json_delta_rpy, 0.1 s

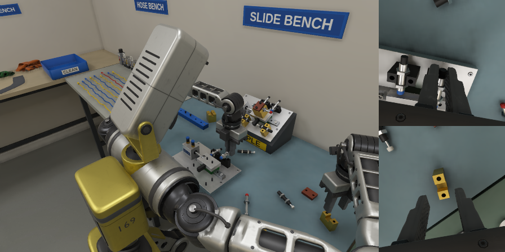R 418 -366 86, 0 1 -100, 89 -46 -1, 36. L 393 8 70, 0 0 -100, 1 -100 0, 11. Base. Camera -136 -461 659, 49 67 -55, 78 -62 -6

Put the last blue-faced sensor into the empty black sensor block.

{"left": {"position": {"x": -0.4, "y": 0.0, "z": -2.1}, "grip": 0.00}}
